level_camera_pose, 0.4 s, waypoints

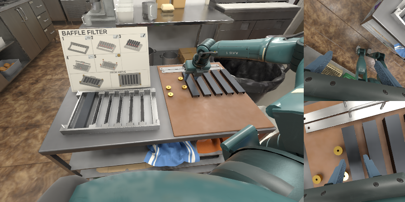R 210 440 598, -4 94 34, 99 0 11, 46. L -394 253 47, -1 100 0, 87 1 50, 110. Base. Head -30 46. Camera 492, 0 72 69, 100 0 0
R553610399496594534599500511046 L401563262499600500587501550110 B500500500 E500500

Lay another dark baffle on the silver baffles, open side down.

R553617398496594534600500510046 L401563262500600500587500550110 B500501500 E502500
